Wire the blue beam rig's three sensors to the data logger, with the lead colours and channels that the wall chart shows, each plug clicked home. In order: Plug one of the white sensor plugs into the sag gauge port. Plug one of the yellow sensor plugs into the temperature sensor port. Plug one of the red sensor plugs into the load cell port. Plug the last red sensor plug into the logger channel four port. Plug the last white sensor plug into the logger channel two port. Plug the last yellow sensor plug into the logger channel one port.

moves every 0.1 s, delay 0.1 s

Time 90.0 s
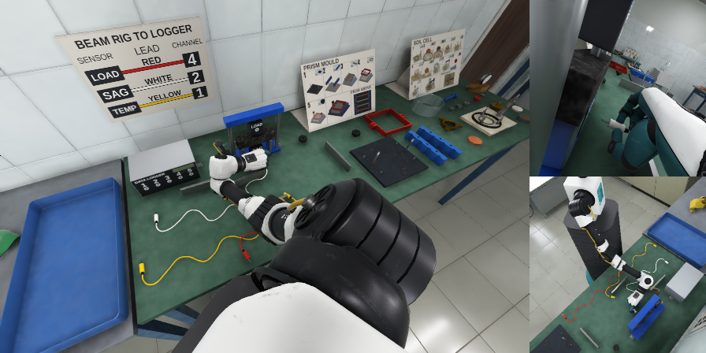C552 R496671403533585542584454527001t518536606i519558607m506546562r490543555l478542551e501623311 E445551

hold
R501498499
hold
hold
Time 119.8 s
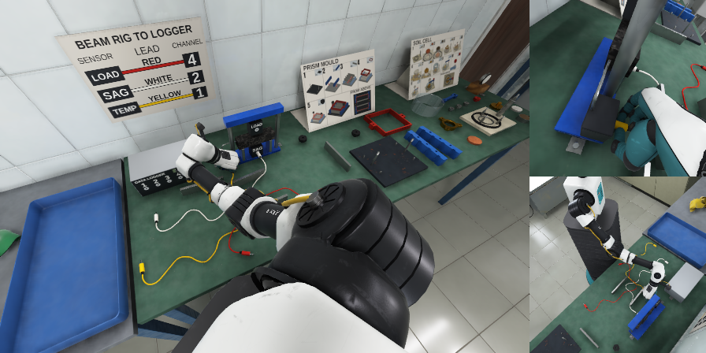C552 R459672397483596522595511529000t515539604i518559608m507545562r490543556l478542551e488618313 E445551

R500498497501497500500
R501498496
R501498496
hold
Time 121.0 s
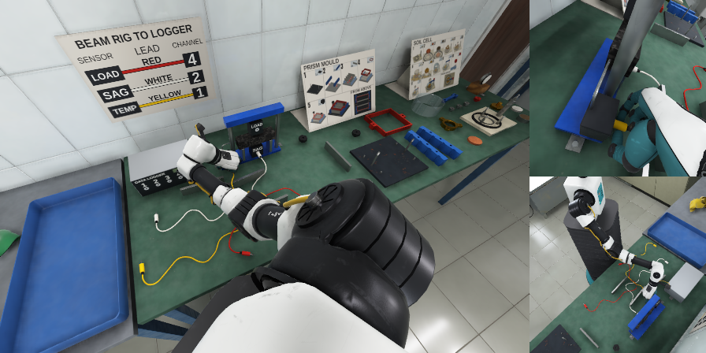C552 R459672397482596522594510531009t516531605i519565608m507544564r490543557l478541552e490619311 E445551

Ri499502500m500499507r500497504l501498505
Rm500500505r500498504l501499504
Ri500499500m500501504r500499505
R501498498i500499500
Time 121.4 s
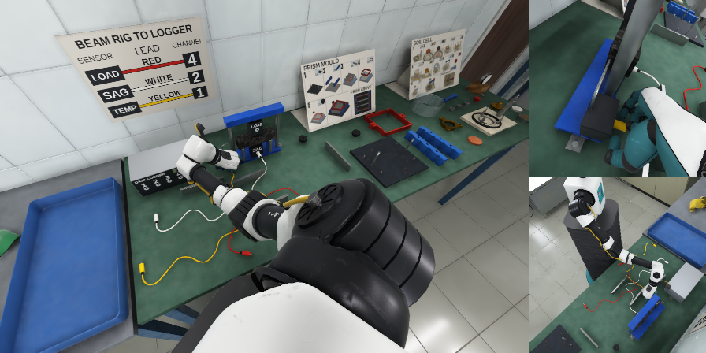C552 R459672397482596522594510532016t517525606i517569608m507543573r490540563l479539558e490619311 E445551

R502498498l500500501
Rl500500501
hold
R500498499
hold
R502492498500498500500
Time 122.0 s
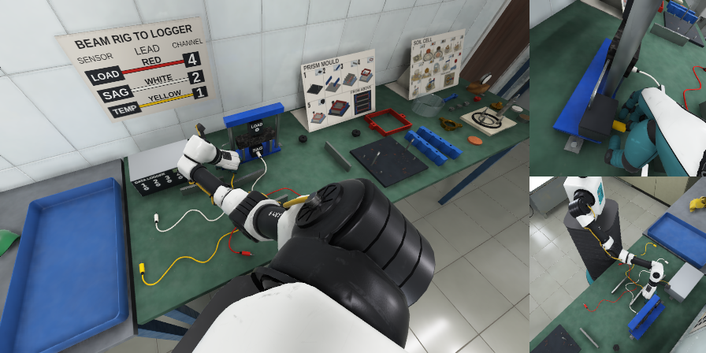C552 R460672397482596522594510532016t517525606i517569608m506544574r490540566l479539559e490619311 E445551

R505483495500495500500
R507476491501492500500
R508474488502489500500
R508477484504488502500
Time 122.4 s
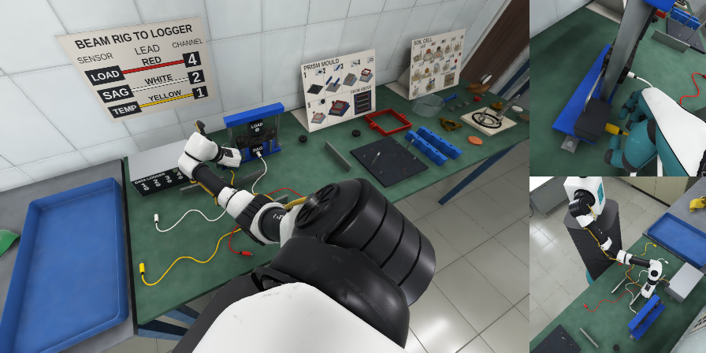C552 R461666395480596522592510538016t517525606i517569608m506544574r490540566l479539559e496622309 E445551

R507482479508488505500
R507486476510487506500
R507487475510486507500
R506487477509487507500
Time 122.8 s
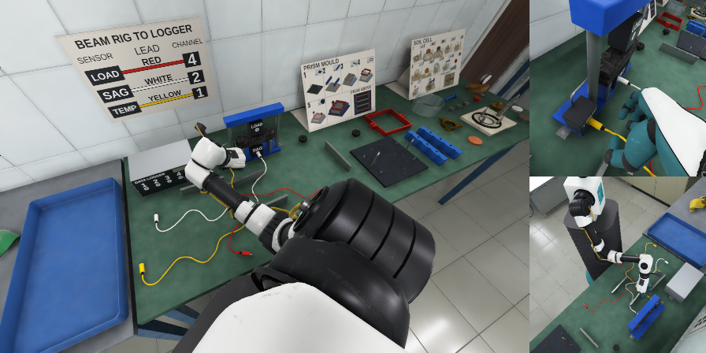C552 R464658387471592527582510556016t517525606i517569608m506544574r490540566l479539559e510630301 E445551

R505489481507490506500
R502493487505493504500
R500496494502497502500
hold
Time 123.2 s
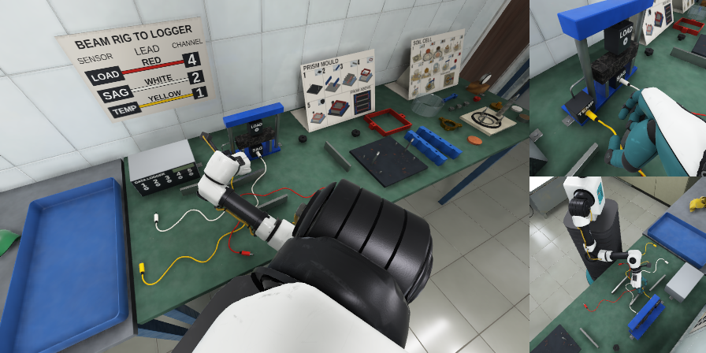C552 R466654379458585531571509569016t517525606i517569608m506544574r490540566l479539559e523633293 E445551

R499499500
hold
hold
hold
R499499500
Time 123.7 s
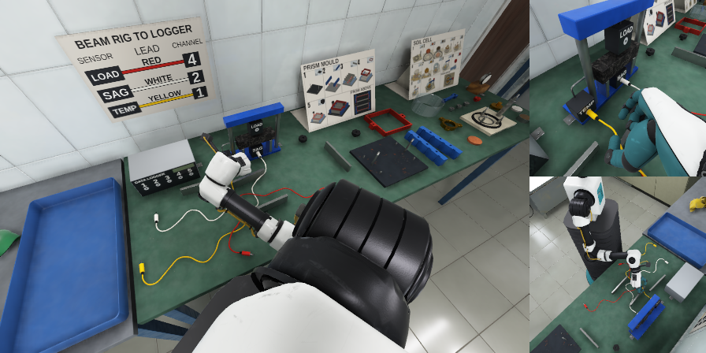C552 R466654379458585531571510569016t517525606i517569608m506544574r490540566l479539559e524633293 E445551

hold
R499499499
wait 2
B500500499
B497499490
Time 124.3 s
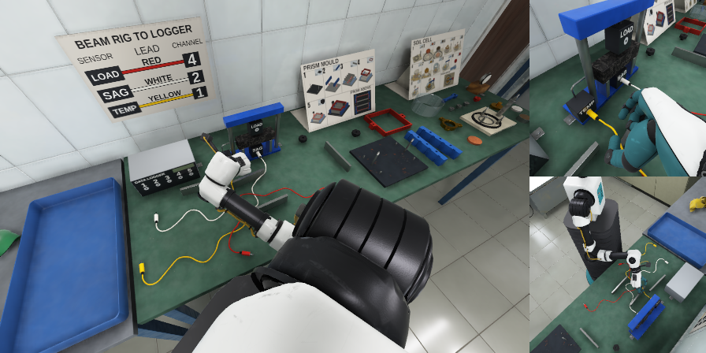C552 R465654379458585531571510569016t517525606i517569608m506544574r490540566l479539559e524633293 E445551

B493497474
B488495458
B484494446
B482493439
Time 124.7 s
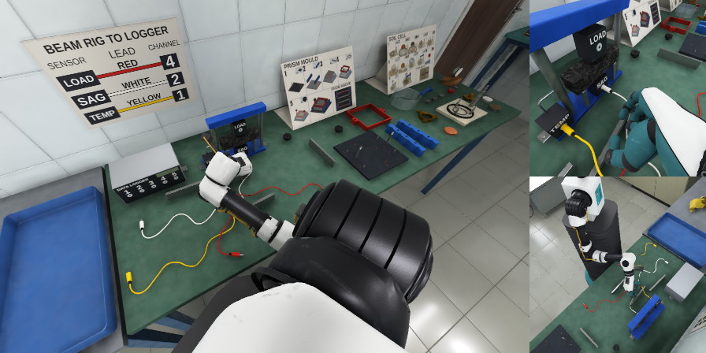C552 R466654379458585531571510569016t517525606i517569608m506544574r490540566l479539559e523633294 E445551

B482493439
B485494447
B489495459
B493497476
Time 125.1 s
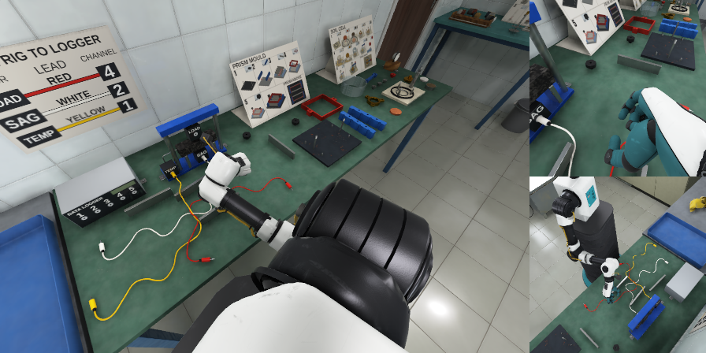C552 R465654379458585531571510570016t517525606i517569608m506544574r490540566l479539559e521633294 E445551

hold
hold
hold
hold
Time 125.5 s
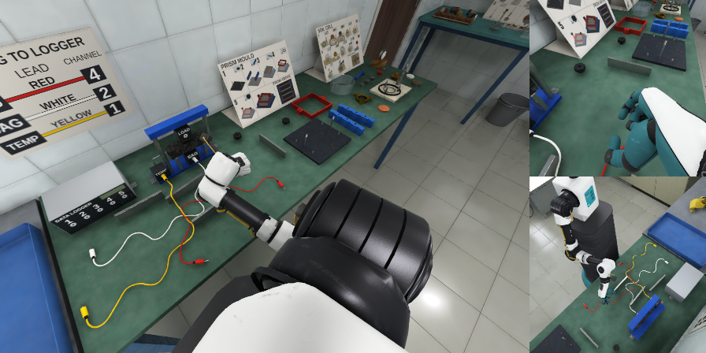C552 R465654379458585531571510569016t517525606i517569608m506544574r490540566l479539559e524633293 E445551

hold
hold
hold
hold
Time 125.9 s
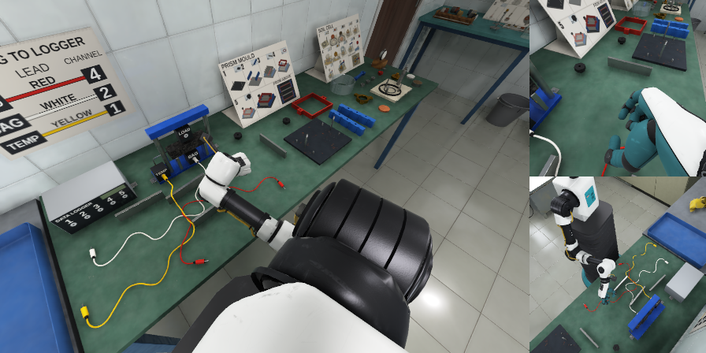C552 R465654379458585531571510569016t517525606i517569608m506544574r490540566l479539559e524633293 E445551

hold
R500499500500495499500
R502500501500490499500
R504500501499486499500
R504500501499483498500
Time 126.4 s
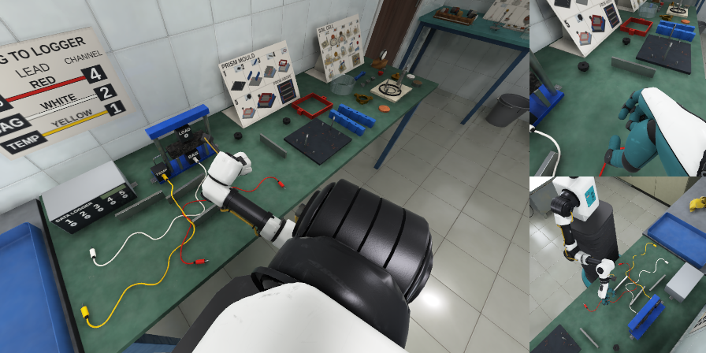C552 R466654380456586528566509575016t517525606i517569608m506544574r490540566l479539559e527632294 E445551

R504499502499481498500
R504500502499481498500
R504500501500481498500
R503500501500481498500
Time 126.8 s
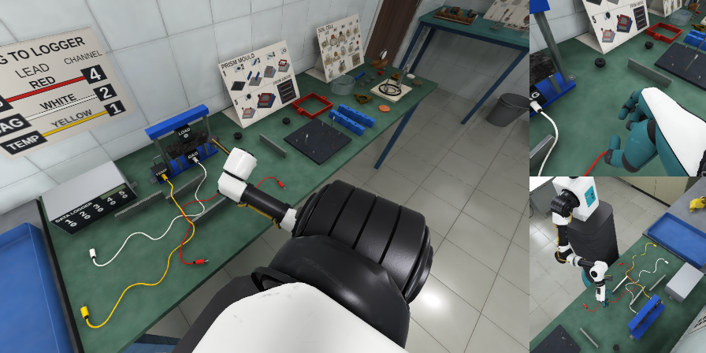C552 R468655380453587514544509590016t517525606i517569608m506544574r490540566l479539559e540627300 E445551

R503500502500482498500
R504500502500482498500
R504500502500481499500
R504500502500481499500
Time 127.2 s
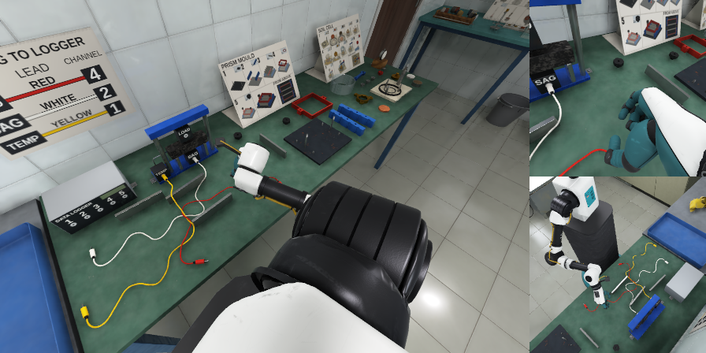C552 R469656380454589500517508598016t517525606i517569608m506544574r490540566l479539559e553619307 E445551

R504501502500481498500
R504501502500482498500
R504500502501482498500
R504500502501481498500
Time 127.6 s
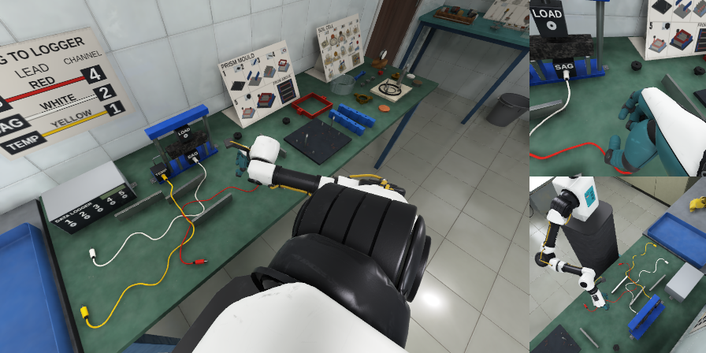C552 R471657381458590488489508599016t517525606i517569608m506544574r490540566l479539559e561607315 E445551

R504501502501481498500
R504501503501482498500
R504500502501481498500
R505500502502481498500
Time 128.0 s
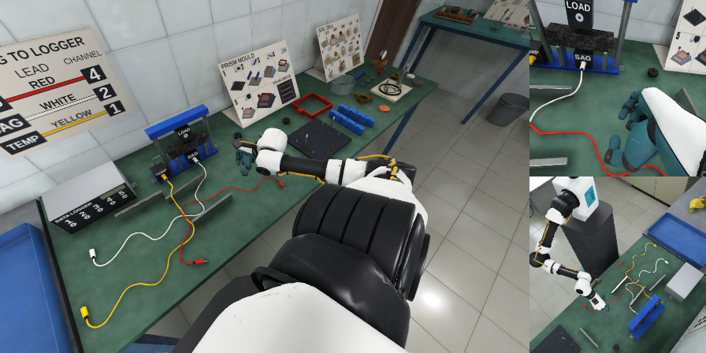C552 R474658382466591478461508592016t517525606i517569608m506544574r490540566l479539559e564598321 E445551

R505501502502482499500
R505501502501482499500
R506500502502481499500
R507501501502481498500
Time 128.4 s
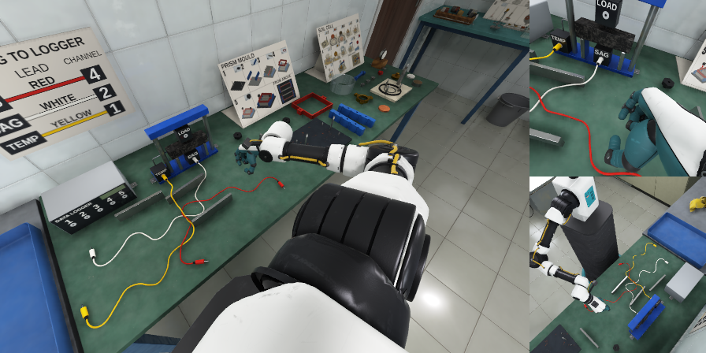C552 R477659383475593472437507577016t517525606i517569608m506544574r490540566l479539559e564592326 E445551

R508501501502481498500
R509501500502481499500
R510501500502481500500
R511502500502481500500
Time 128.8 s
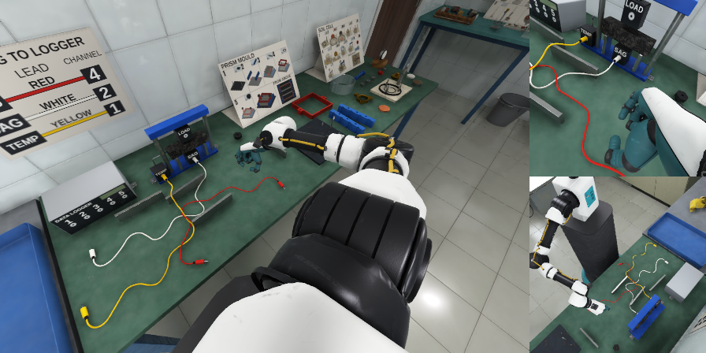C552 R481660383485594469418506557016t517525606i517569608m506544574r490540566l479539559e561590329 E445551

R511502500502481500500
R512502500502481499500
R513502500502481500500
R513502500502481500500
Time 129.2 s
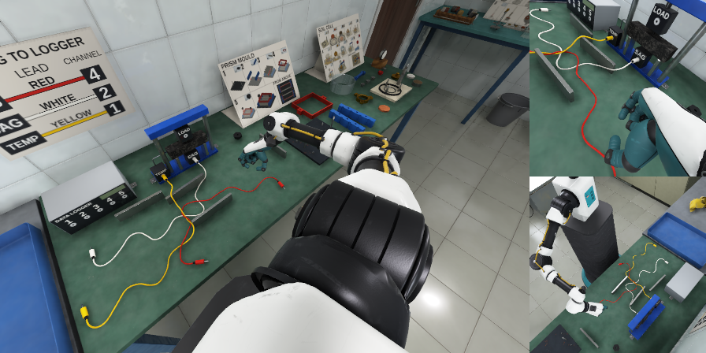C552 R486662384494595469405505531016t517525606i517569608m506544574r490540566l479539559e557592331 E445551

R514502500502481500500
R515502499502481501500
R515502499502482501500
R516502499502482500500
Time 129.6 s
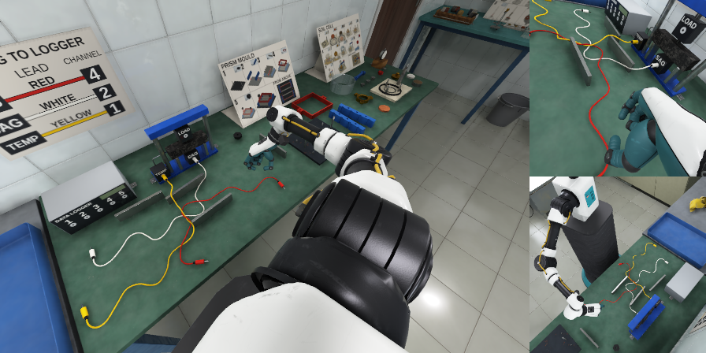C552 R493664384502596471400503503016t517525606i517569608m506544574r490540566l479539559e551595332 E445551

R516502499501481500500
R516502499501481501500
R515502498501482501500
R516502498502481501500
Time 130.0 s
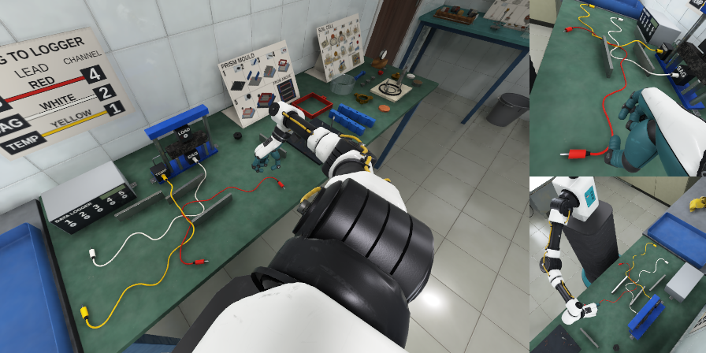C552 R500665385508596474403501475016t517525606i517569608m506544574r490540566l479539559e544598334 E445551

R515502498502481501500
R515502499501482501500
R512501498500485501500
R509500498501488500500
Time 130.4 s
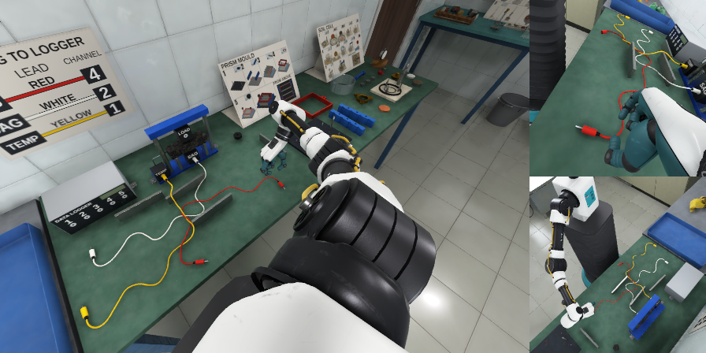C552 R508667385512597480414500449016t517525606i517569608m506544574r490540566l479539559e536599336 E445551

R505499498501493500500
R502498497
hold
hold
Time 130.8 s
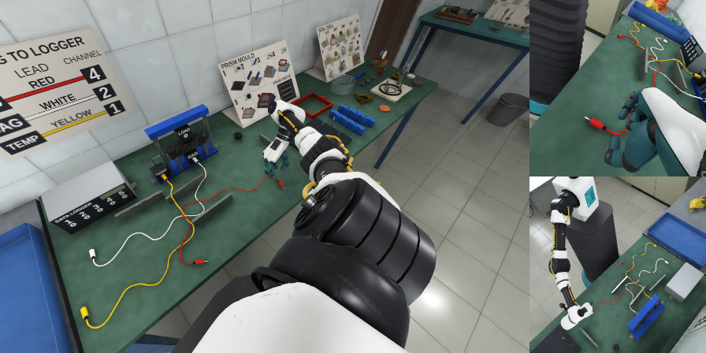C552 R510668385514597481421499439016t517525606i517569608m506544574r490540566l479539559e533599336 E445551

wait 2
R500497498
R500497497
R500497497
hold
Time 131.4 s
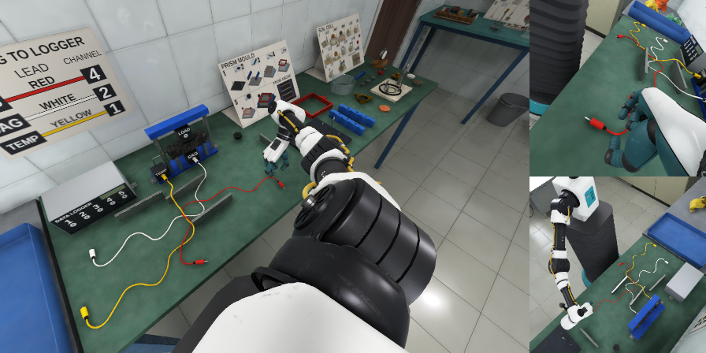C552 R510668385514597482421500439016t517525606i517569608m506544574r490540566l479539559e534599336 E445551

hold
R502506491499500499500
R503515484
R502520483
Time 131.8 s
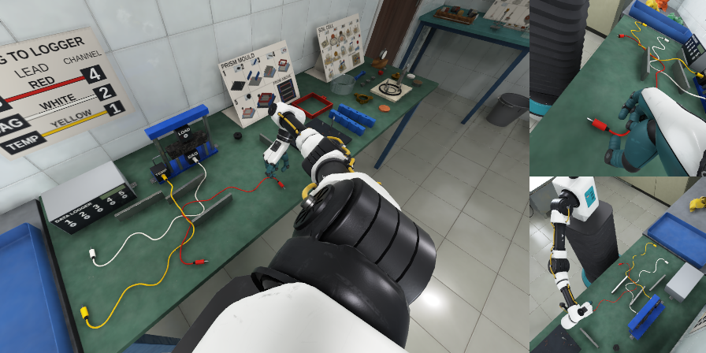C552 R511670383515597481421500439016t517525606i517569608m506544574r490540566l479539559e534599336 E445551

R502519487
R502517492501500501500
R501512495502500501500
R499505497
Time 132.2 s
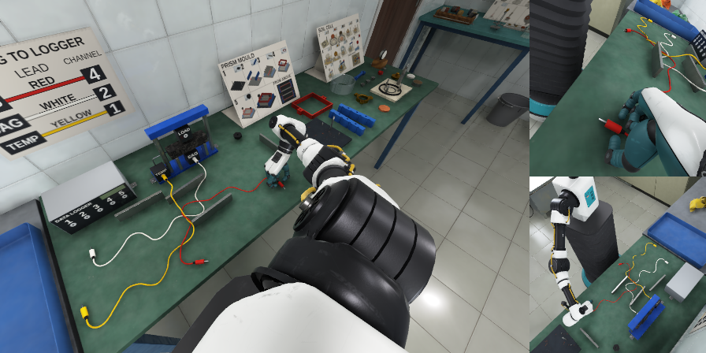C552 R512679379514597481421500439016t517525606i517569608m506544574r490540566l479539559e535603333 E445551

hold
hold
Rt500505501i500494501
Rt501510500i501495499
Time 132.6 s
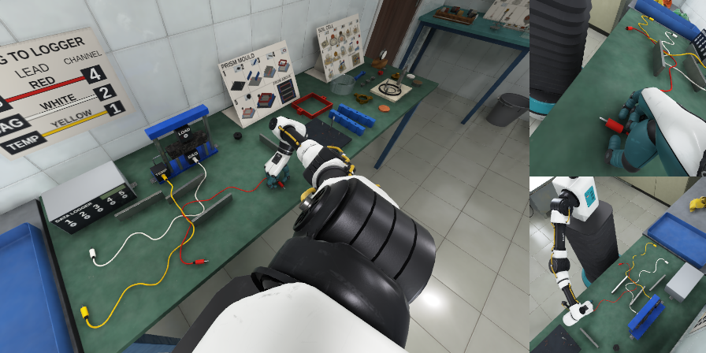C552 R512680379514597482421500439016t517525606i517568607m506544574r490540566l479539559e535604333 E445551

Rt501514495i502487494m500500498r500500498l500500498
Rt502522489i504481488m500500497r500500497
Rt502521488i504481488m500500497l501500497
Rt502516492i503485492m500500497r500500497
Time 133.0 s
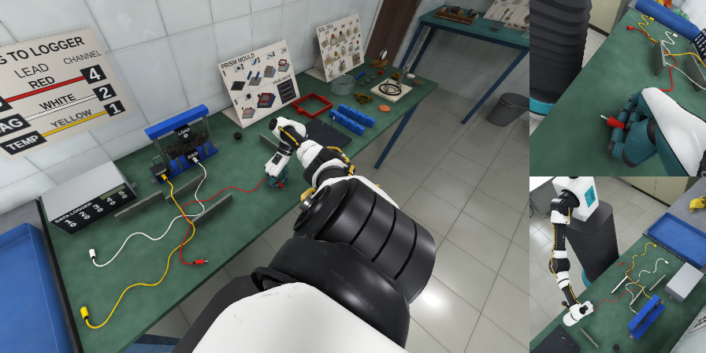C552 R512680379514597482421500439000t518537603i519559604m507544572r490540564l478539558e535604332 E445551

R499495498t502511495i502488495m500500497r500500497l501501498
R498487499500503500500t501506497i501491496m500500497l501501498
R496477500499506500500t501503498i501493497m500500497r500500497l500500498
R494472500499509500500m500500497l500500498
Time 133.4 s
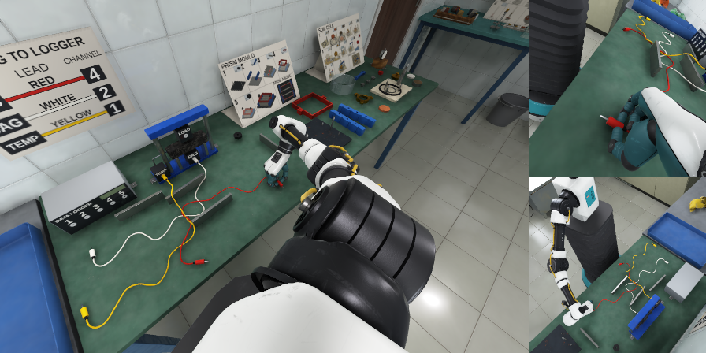C552 R511677379513597482419500442000t518537604i519559606m507544568r490540561l479540555e537603332 E445551

R490471500499511500500t501509497i502490497m500500497r500501497l500500498
R487475500498513499500t501512495i502489495m500500497l500501498
R485481501497515500500m500500497r500501498l500501498
R483487502497517500500t500508496i501492495m500501498r499501498
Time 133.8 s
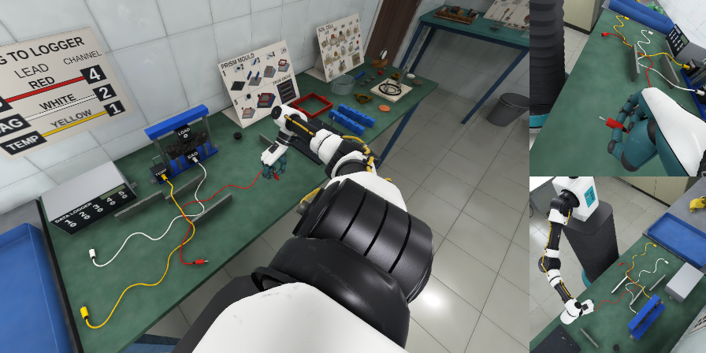C552 R506666380511597477410500457000t518536605i519558607m507544564r490541558l479541552e547597333 E445551

R482490503497518500500t500507497i501492496l500501499
R481491503498518500500i501493496r499501499
R481492503498519500500t501506497r500502499
R481493503497519500500t501507497
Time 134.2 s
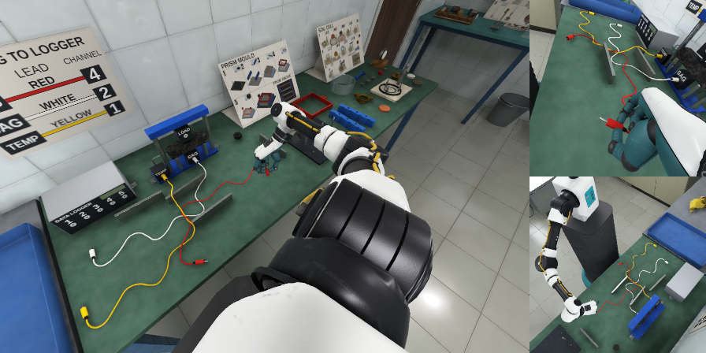C552 R498663381504596471402499483000t518536605i518558607m507545563r490542556l478542551e550595333 E445551

R482493503497518500500
R481493503498519501500t501506498i501494497
R481493503498519501500t501505498
R482492502498518501500t501506497
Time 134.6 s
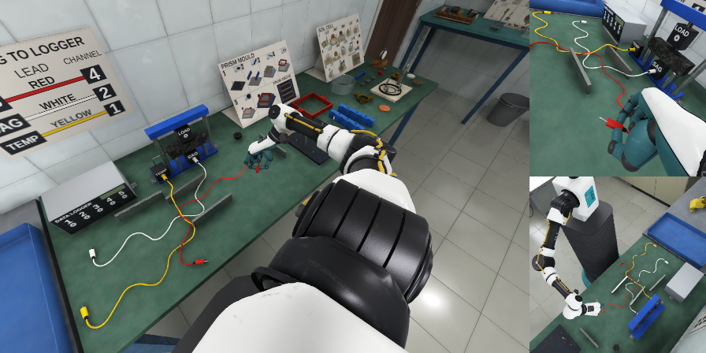C552 R489660383495594467401498511001t518536605i518558607m507545563r490543556l478542551e554593332 E445551

R482492502498519501500
R482493502498519502500t501507497i502493496
R482493502498519502500t501506497
R483493502498519502500t501505498i501494497
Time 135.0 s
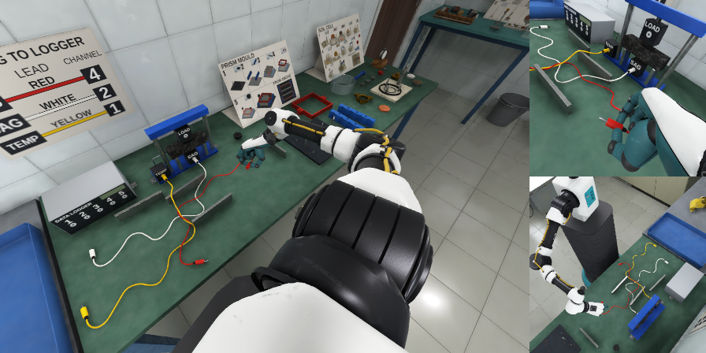C552 R481658384483593467408497539000t518536605i519558607m507545563r490543556l478542551e557590331 E445551

R483494501498519502500
R483494501499519502500
R484494500499518502500t501507497i501493496
R484493500499518503500t500506498i501494497
